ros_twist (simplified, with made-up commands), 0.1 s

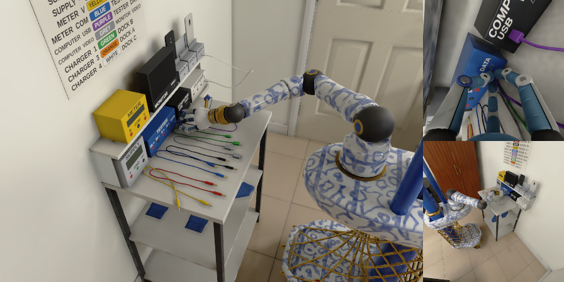R 750 -38 867, 92 1 -40, -40 0 -92, 5, tips 0 -6 145, 11 4 146, -13 5 146. Base. Camera 180 912 1749, 31 -67 -67, -92 -38 -4

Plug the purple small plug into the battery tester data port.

twist: {linear: {x: 0.000, y: 0.000, z: 0.000}, angular: {x: 0.00, y: 0.00, z: 0.00}}
gripper: {position: 0.000}
thumb: {thumb_x: 0.000, thumb_y: 0.000, thumb_z: 0.000}
index: {index_x: 0.000, index_y: 0.000, index_z: 0.000}
middle: {middle_x: 0.000, middle_y: 0.000, middle_z: 0.000}
cmd_vel: {linear: {x: 0.000, y: 0.000}, angular: {z: 0.00}}
